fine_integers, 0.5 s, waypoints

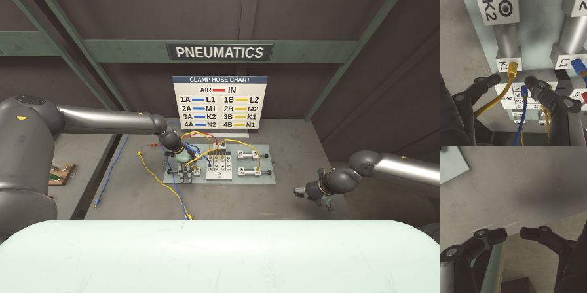R 286 -379 144, 0 1 -100, -32 -95 -1, 15, tips 0 -18 129, 23 101 130, 0 15 130, -23 102 129. L 467 144 107, -7 -29 -95, 98 -19 -2, 33, tips 0 25 145, 23 -101 131, 0 -26 147, -23 -102 129. Base. Head 0 57. Camera 126 -2 818, 54 0 -84, 0 -100 0
28553,-37925,14388,-30887,5036,4,1522,0,-1750,12901,2303,10123,13048,0,1541,13022,-2303,10231,12939,46679,14357,10651,22592,18750,-3677,3318,0,2493,14523,2303,-10101,13067,0,-2595,14693,-2303,-10221,12946,0,0,0,-3,9988

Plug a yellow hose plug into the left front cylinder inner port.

28527,-37931,14364,-30892,5039,2,1554,0,-1769,12876,2303,10239,12938,0,1537,13030,-2303,10221,12962,46582,14382,10883,22611,18724,-3731,1665,0,2525,14534,2303,-9313,13656,0,-663,14087,-2303,-9371,13617,-4,-5,4,-1,9988
